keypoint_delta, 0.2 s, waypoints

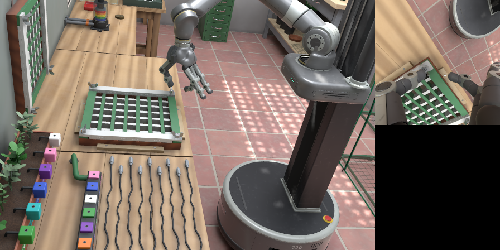R 65 737 1424, 5 100 -3, 87 -6 -50, 50, tips 0 -39 166, 30 122 160, 0 34 165, -30 124 157. Base. Camera 1600, 7 54 84, 99 -13 0

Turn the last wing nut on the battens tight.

R475503514515500492490500507t500507492i500503497m500491495r500500500 B500500500
